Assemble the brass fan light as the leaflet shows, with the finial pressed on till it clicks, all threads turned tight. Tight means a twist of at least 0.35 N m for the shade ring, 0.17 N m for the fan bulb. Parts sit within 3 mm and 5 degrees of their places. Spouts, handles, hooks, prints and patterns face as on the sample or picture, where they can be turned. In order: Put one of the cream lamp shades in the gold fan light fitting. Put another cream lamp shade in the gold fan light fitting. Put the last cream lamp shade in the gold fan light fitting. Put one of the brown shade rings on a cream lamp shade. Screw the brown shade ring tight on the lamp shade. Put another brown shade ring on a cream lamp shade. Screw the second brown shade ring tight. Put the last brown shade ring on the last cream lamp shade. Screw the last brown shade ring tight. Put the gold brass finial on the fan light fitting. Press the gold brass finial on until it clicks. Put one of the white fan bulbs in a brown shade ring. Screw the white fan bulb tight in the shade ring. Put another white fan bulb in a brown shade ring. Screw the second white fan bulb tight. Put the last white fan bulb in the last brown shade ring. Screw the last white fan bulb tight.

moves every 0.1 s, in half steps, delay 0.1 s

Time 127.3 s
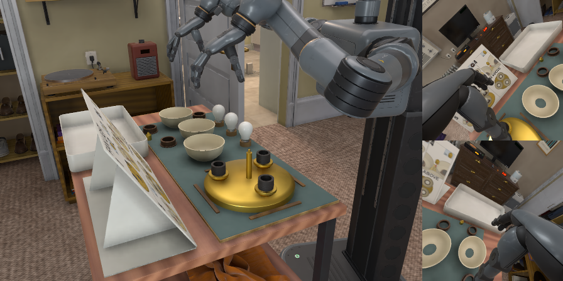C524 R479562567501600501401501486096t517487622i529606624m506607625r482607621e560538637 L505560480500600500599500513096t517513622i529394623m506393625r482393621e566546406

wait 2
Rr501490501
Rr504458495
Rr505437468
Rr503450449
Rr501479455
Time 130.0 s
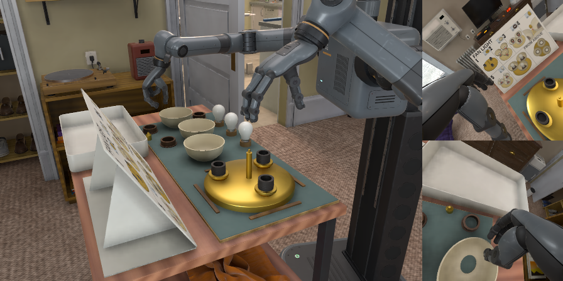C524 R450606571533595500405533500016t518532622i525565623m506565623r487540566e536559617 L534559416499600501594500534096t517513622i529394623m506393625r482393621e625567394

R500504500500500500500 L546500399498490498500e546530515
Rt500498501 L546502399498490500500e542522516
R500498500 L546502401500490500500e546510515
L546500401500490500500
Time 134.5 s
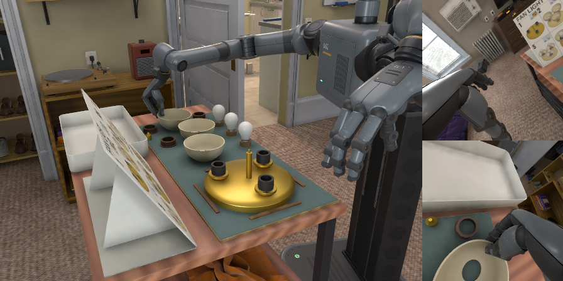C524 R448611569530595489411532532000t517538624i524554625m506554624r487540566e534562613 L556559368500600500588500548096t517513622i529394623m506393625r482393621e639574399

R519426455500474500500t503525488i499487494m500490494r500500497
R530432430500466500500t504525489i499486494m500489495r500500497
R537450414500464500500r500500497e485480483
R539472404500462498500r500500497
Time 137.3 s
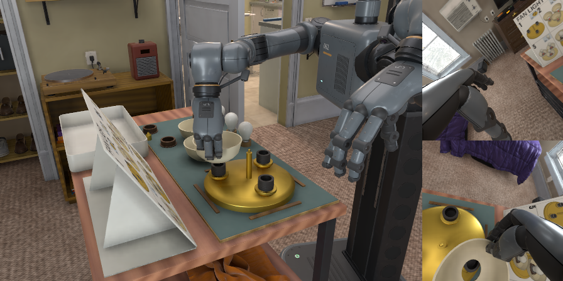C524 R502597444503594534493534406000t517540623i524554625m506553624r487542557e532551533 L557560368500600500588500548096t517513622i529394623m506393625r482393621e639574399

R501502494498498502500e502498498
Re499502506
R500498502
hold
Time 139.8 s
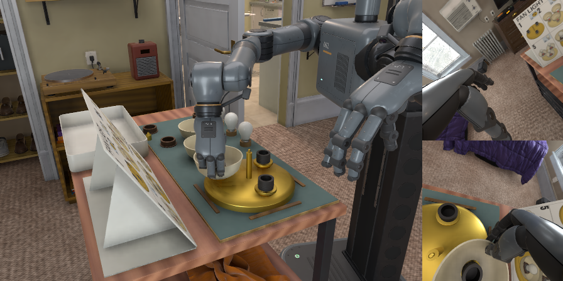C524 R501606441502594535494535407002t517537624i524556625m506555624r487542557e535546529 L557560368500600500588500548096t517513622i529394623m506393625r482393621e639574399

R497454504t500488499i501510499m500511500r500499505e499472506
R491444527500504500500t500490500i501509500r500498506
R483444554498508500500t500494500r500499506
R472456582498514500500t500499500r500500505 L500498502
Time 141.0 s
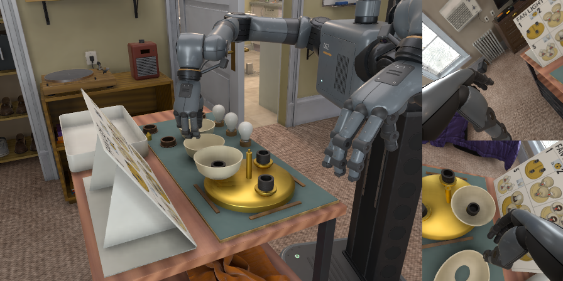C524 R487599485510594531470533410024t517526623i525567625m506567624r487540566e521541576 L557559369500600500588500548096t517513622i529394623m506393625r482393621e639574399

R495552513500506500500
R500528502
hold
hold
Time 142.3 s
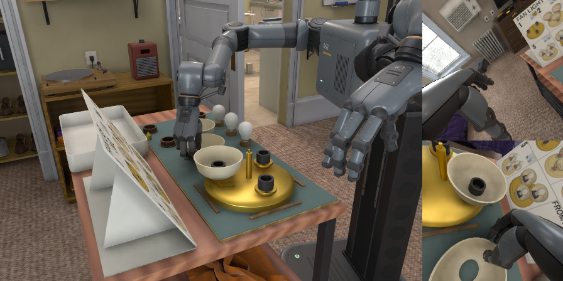C524 R486616488512594531467533412024t517527623i525567625m506567624r487540566e521547577 L557560368500600500588500548096t517513622i529394623m506393625r482393621e639574399

hold
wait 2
Rt500504500i499495500m500496500
hold
Rt500504501i499494500m500496501
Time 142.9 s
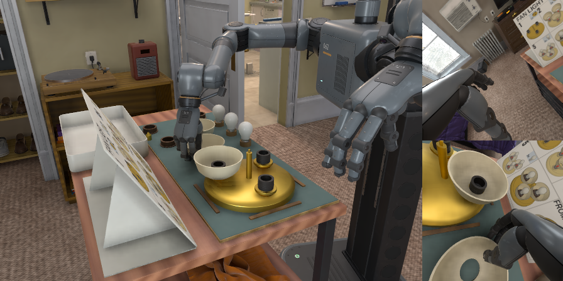C524 R486616489512594531467533412020t517528623i525564625m506565624r487540566e521547577 L557560368500600500588500548096t517513622i529394623m506393625r482393621e639574399

Rt500503500i499494499m500496500
Rt500504500i499494500m500495500
Rt500505500i500495500m500495500
Ri500495500m500495500
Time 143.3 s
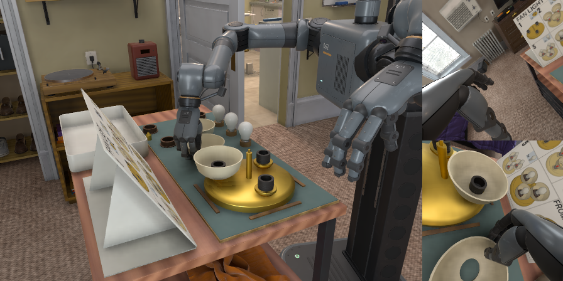C524 R486616489512594531467533412009t517533624i524557625m506559625r487540566e521547577 L557560368500600500588500548096t517513622i529394623m506393625r482393621e639574399

Rt500505500i500495500m500495500
Rt500505500m500495500
Ri500499500m500496500
Rt501510497i500494498m500497498r500500499
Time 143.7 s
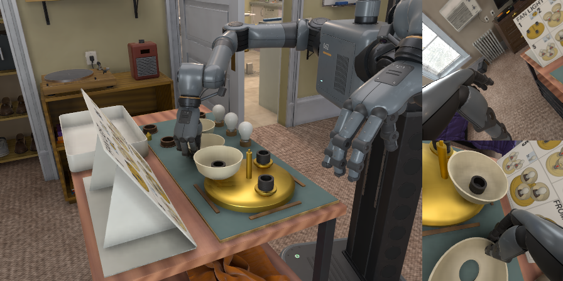C524 R486616489512594531467533412000t516537624i524553625m506554625r487540566e521547577 L557560368500600500588500548096t517513622i529394623m506393625r482393621e639574399

Rt502519492i499490495m500493495r500500497
Rt504526488i499486493m500489493
Rt504524489r500500497
R502488500t504524489i499485494m500489494r500500497
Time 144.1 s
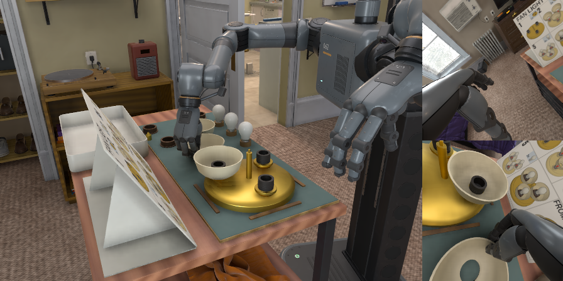C524 R486616489512594531467533412000t516539623i524553624m506553624r487540564e521547577 L557560368500600500588500548096t517513622i529394623m506393625r482393621e639574399

R502468500500496500500r500500497
R507442495500490500500r500500497
R518422489500486500500
R535414478500482500500r500501497
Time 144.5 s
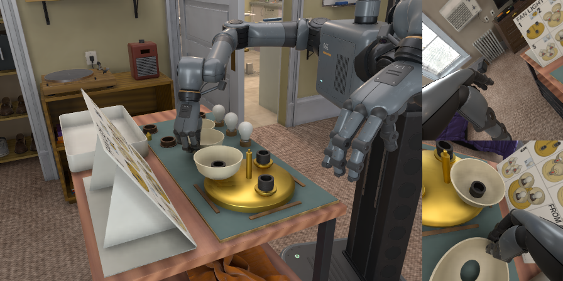C524 R487608488510595531471532410000t516539623i524552625m506553624r487540560e521543578 L557560368500600500588500548096t517513622i529394623m506393625r482393621e639574399

R556420466500476500500e503460484
R574434455502474500500
R585454449502474500500r500501499
R592472447500472498500
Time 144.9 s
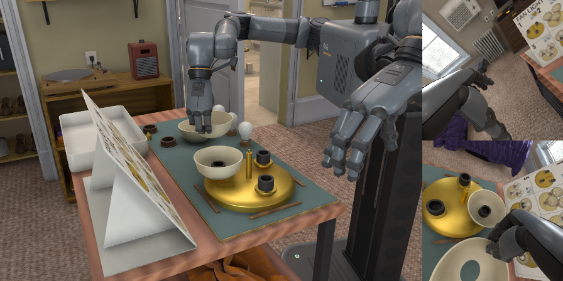C524 R499592480504595532486533406000t516539623i524552625m506553624r487541557e521536573 L557560368500600500588500548096t517513622i529394623m506393625r482393621e639574399

R594486445500472498500
R595494443500474500500e504492450
R595500443500474500500e506492446
R592508445500476500500e508496447
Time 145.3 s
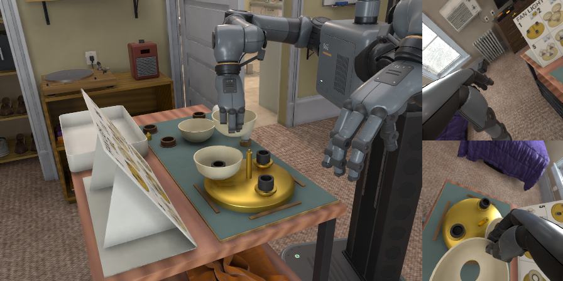C524 R519590468498594533506533406000t516539623i524552625m506553624r487542557e522535563 L557559368500600500588500548096t517513622i529394623m506393625r482393621e639574399

R585518449500478500500
R565528462500484498500
R539536477500488498500
R516530491
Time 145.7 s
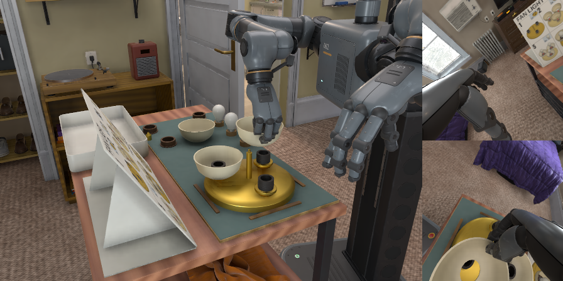C524 R535594458493594533519533408000t516539623i524552625m506553624r487542557e524537553 L557560368500600500588500548096t517513622i529394623m506393625r482393621e639574399

R505514497498498500500
R502502500
hold
hold
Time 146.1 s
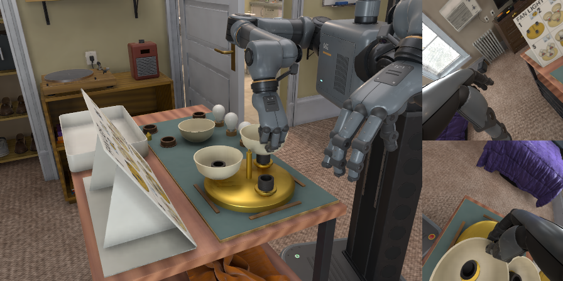C524 R536597458493595532521533408000t516539623i524552625m506553624r487542557e524538553 L557560368500600500588500548096t517513622i529394623m506393625r482393621e639574399

R500508500500500498500
R500516500
R500520500500500498500
R500518500
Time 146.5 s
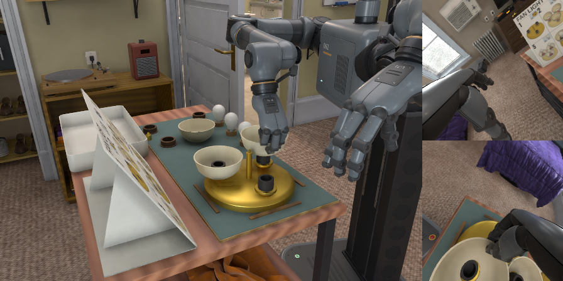C524 R536599458494595532522532408000t516539623i524552625m506553624r487542557e524540553 L557560368500600500588500548096t517513622i529394623m506393625r482393621e639574399

R502520500
R502524500
R500526502
R498522502
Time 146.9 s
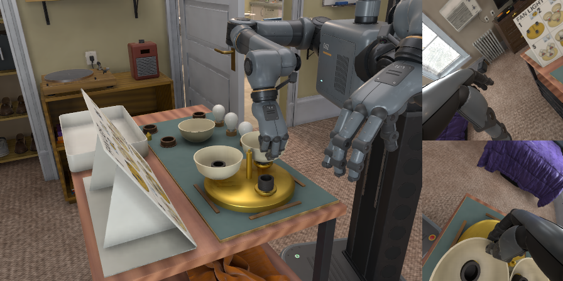C524 R537604457494595532522532408000t516539623i524552625m506553624r487542557e523542553 L557560368500600500588500548096t517513622i529394623m506393625r482393621e639574399

R500514500
hold
hold
hold
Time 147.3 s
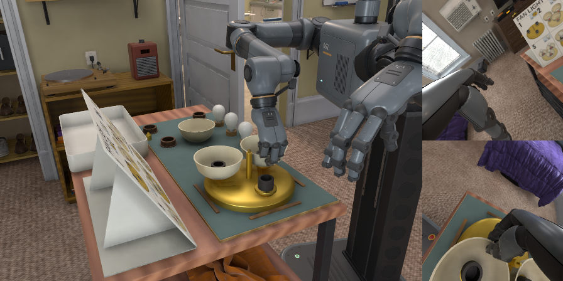C524 R536607458494595532522532408000t516539623i524552625m506553624r487542557e523543552 L557560368500600500588500548096t517513622i529394623m506393625r482393621e639574399

Rt502513496i499492497m500495498
R500498498t500501500i500499500m500499500
Rt500499500i500501500m500501500
R501498496t500499500i500502500m500502500
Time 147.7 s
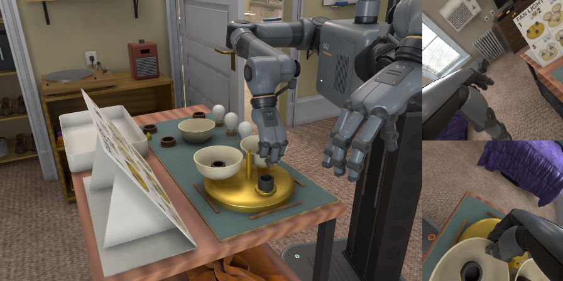C524 R537606457494595532522532408000t516537624i524553625m506554624r487542557e524543552 L557560368500600500588500548096t517513622i529394623m506393625r482393621e639574399

R501496496t500499499i500502499m500502499
R502492498t500498500i500503500m500503500
R502476498t501492499i501510500m500508500r500499504
R500458502500502500500t501489500i501512500m500511501r500498506e501472504
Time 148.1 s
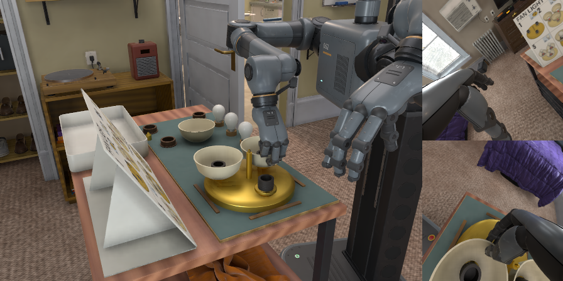C524 R537604457494595532522532408008t516533623i524558625m506558624r487542558e524542552 L557560368500600500588500548096t517513622i529394623m506393625r482393621e639574399

R489444514500512500500t500493500r500498506e498466520
R478440528500526500500r500499505e495466536
R467456544500534500500r500500504
R458476557500536500500
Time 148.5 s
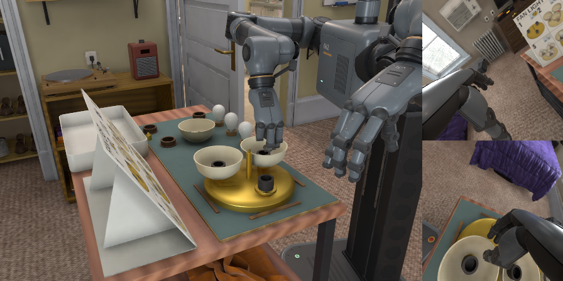C524 R533593462499595532507532406024t517526623i525567625m506567625r487540565e523535559 L557560368500600500588500548096t517513622i529394623m506393625r482393621e639574399

R456490559500538500500
R458496557500538500500
R461500554502538500500
R461502552502538500500
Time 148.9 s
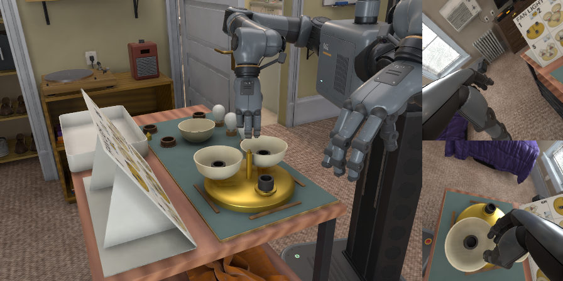C524 R524592474508595531480532407024t516526623i525567625m506567625r487540566e522534572 L557560368500600500588500548096t517513622i529394623m506393625r482393621e639574399

R461504552500538500500e505488550
R464504550500536500500
R464504548500536500500
R464506548502538500500
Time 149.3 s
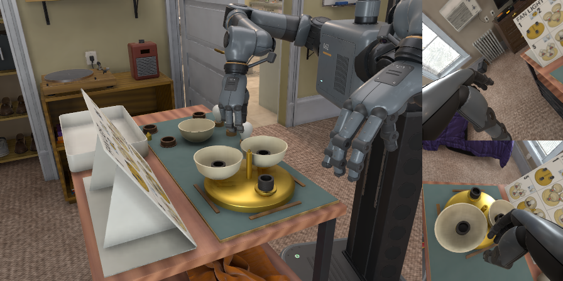C524 R517593485516595527455532416024t516526623i525567625m506567625r487540566e523532583 L557560368500600500588500548096t517513622i529394623m506393625r482393621e639574399

R466504548502538500500
R466504548500538500500
R466504548500538500500
R466504546500538500500
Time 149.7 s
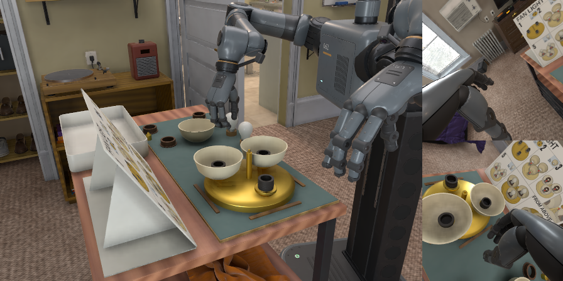C524 R509594495523595522433532433024t516526623i525567625m506567625r487540566e525532592 L557560368500600500588500548096t517513622i529394623m506393625r482393621e639574399

R466504546500538500500
R466504546502536500500e512490531
R468504547502536500500
R468504547500538500500
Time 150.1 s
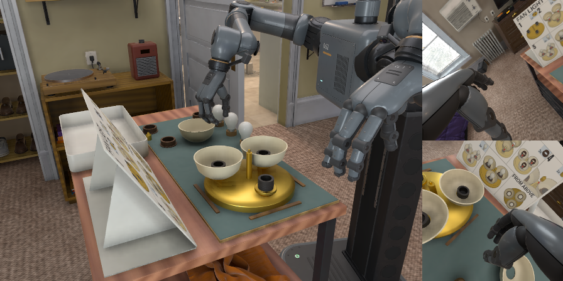C524 R503594505528595515417532454024t516526623i525567625m506567625r487540566e527531598 L557559368500600500588500548096t517513622i529394623m506393625r482393621e639574399

R468506547500538500500
R466504546500538500500
R466504548500538500500
R466504548502538500500
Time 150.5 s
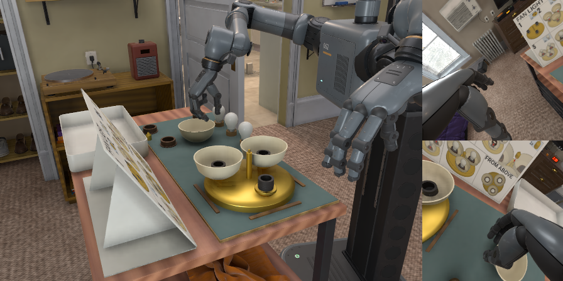C524 R496595515532595506408532479024t516526623i525567625m506567625r487540566e530531605 L557560368500600500588500548096t517513622i529394623m506393625r482393621e639574399

R466506548502538498500
R466504550500536500500
R466504550500536500500e513494519
R465504552500538500500
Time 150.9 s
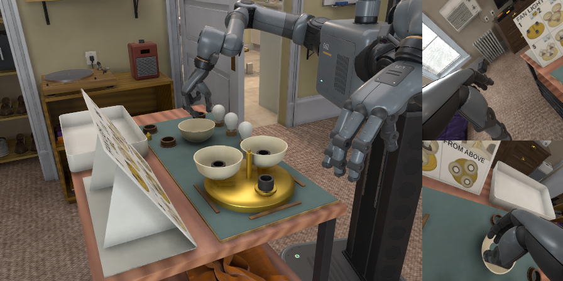C524 R489597525533595497406533505024t516526623i525567625m506567625r487540566e532531609 L557560368500600500588500548096t517513622i529394623m506393625r482393621e639574399

R465506552502538500500
R465510552502538500500
R463512554500538500500
R461516555500538500500
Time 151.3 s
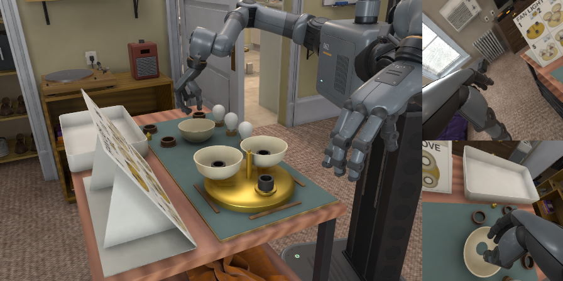C524 R481598536530595489411533532024t516526623i525567625m506567625r487540566e534532612 L557560368500600500588500548096t517513622i529394623m506393625r482393621e639574399

R463524556500538500500
R465532554500536500500
R473536542500530500500
R485538524502522500500e496508497
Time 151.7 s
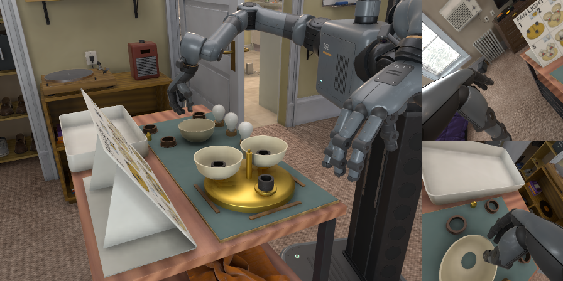C524 R473605547527594481423533554024t516526623i525567625m506567625r487540566e535535614 L557559368500600500588500548096t517513622i529394623m506393625r482393621e639574399

R494524509502512500500
hold
hold
hold
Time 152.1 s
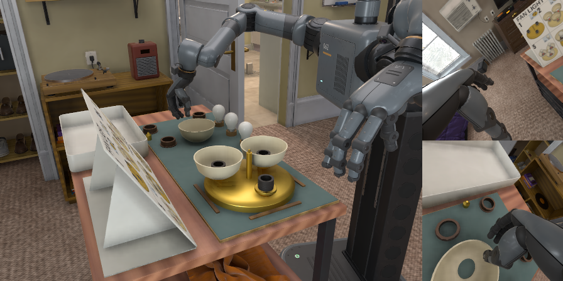C524 R473608548526595480426532559024t516526623i525567625m506567625r487540566e535535614 L557560368500600500588500548096t517513622i529394623m506393625r482393621e639574399

R500512500
R500526498
R500534498
R500532500
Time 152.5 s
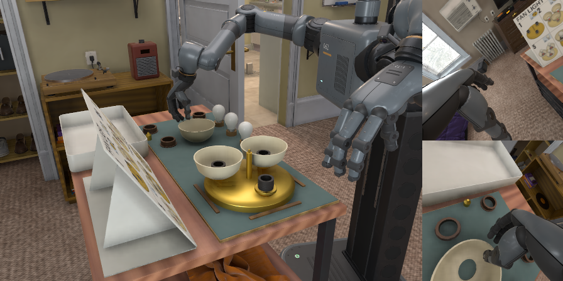C524 R473612548526595480426532558024t516526623i525567625m506567625r487540566e534537613 L557560368500600500588500548096t517513622i529394623m506393625r482393621e639574399

R502524498
R505518497
R505510497
hold
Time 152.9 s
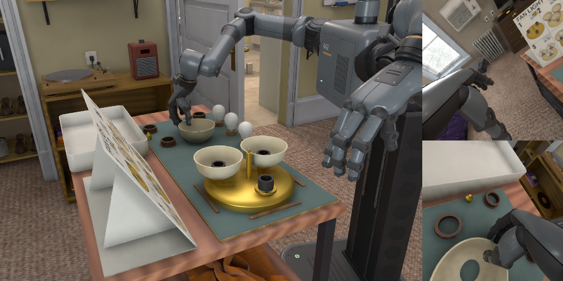C524 R473616547526595480426532558024t516526623i525567625m506567625r487540566e533539613 L557560368500600500588500548096t517513622i529394623m506393625r482393621e639574399

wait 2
Rt500505500i500495500m500494500
hold
Rt500505500i500495500m500494500
Rt500504500i500495500m500494500
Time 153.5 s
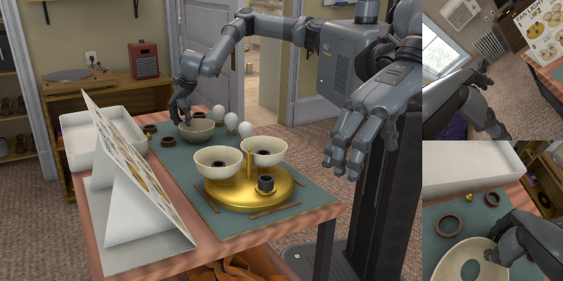C524 R473616547526595480425532558015t517530623i525563625m506562625r487540566e533539613 L557560368500600500588500548096t517513622i529394623m506393625r482393621e639574399

Rt500504500i500495500m500494500
Rt500504500i499495500m500494500
Rt500504500i499494500m500494500
Rt500504500i499494500
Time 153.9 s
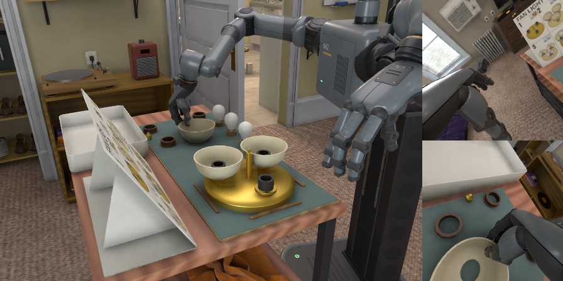C524 R473616547526595480425532558004t517535624i524557625m506555625r487540566e533539613 L557560368500600500588500548096t517513622i529394623m506393625r482393621e639574399

Rm500498499
Rt501509497i500496498m500495497r500500499
Rt502518493i499492496m500491495r500500497
Rt503525489i499489494m500487493
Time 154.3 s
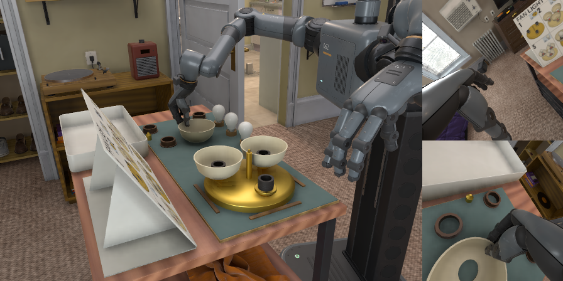C524 R473616547526595480425532558000t517537623i524553625m506552625r487540566e533539613 L557560368500600500588500548096t517513622i529394623m506393625r482393621e639574399

R502488498500498500500m500488493r500500497
R503470494500496500500i499487495m500487493r500500497
R508450481498492500500r500500497
R516440460498486500500r500500497
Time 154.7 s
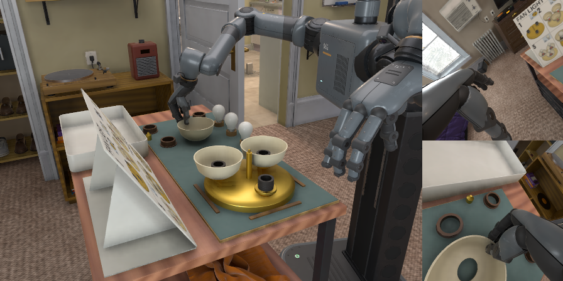C524 R474612546526595481424532557000t517539623i524553624m506552624r487540562e534537613 L557560368500600500588500548096t517513622i529394623m506393625r482393621e639574399

R522440437500482500500e489470473
R530450418500480500500i499487494r500501497
R535458407500476500500
R537468403500474500500
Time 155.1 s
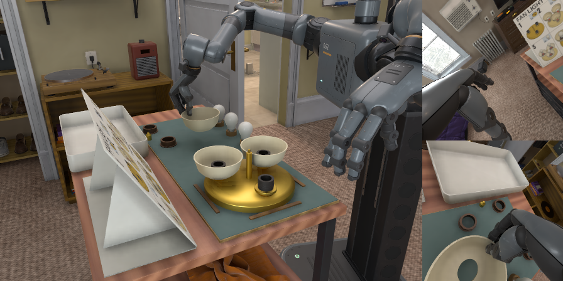C524 R479601532528595484417532546000t517538623i524553625m506551624r487541558e531532606 L557559368500600500588500548096t517513622i529394623m506393625r482393621e639574399

R538472401500474498500r500501499
R538476401500474498500
R538476401500474500500e480488435
R538476401498474500500e483488431
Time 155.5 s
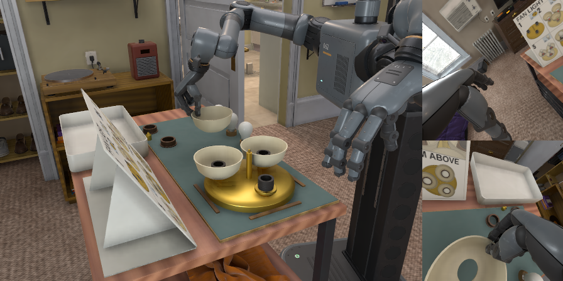C524 R487595511531595491410533529000t517538623i524553624m506551624r487542557e525531593 L557560368500600500588500548096t517513622i529394623m506393625r482393621e639574399

R538474401498472500500e486490428
R538476401500472500500e490492427
R540478402500472500500e493494423
R540476402498470500500e497496424
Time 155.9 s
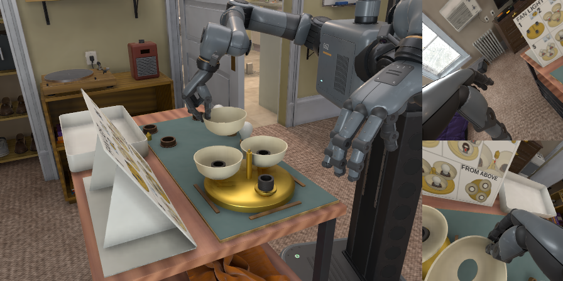C524 R495590490533595497406533510000t517538623i524553624m506551624r487542557e523529576 L557560368500600500588500548096t517513622i529394623m506393625r482393621e639574399

R538476401498470500500e501496421
R538476401498472500500e508496420
R538476401498474500500e513496415
R540476402500474502500e519496414
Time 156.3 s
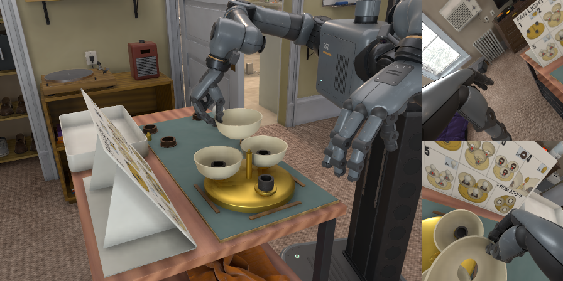C524 R503585469533594504406533489000t517538623i524553624m506551624r487542557e524528558 L557560368500600500588500548096t517513622i529394623m506393625r482393621e639574399

R540480402500474502500e525498413
R540484402498474500500e532502410
R537496403498474500500
R537514405498476500500
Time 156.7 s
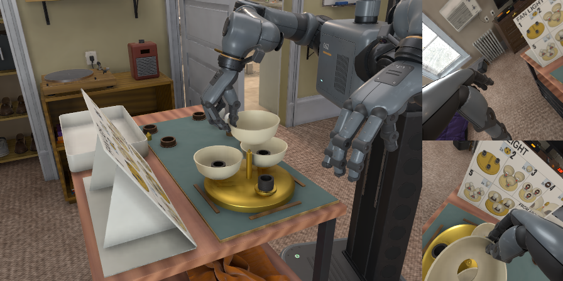C524 R511581448531594510410533471000t517538623i524553624m506551624r487542557e531528539 L557560368500600500588500548096t517513622i529394623m506393625r482393621e639574399

R533536417498478500500
R524560439500482500500e535528444
R513566464498486502500e517534467
R503556484498490502500e504530489
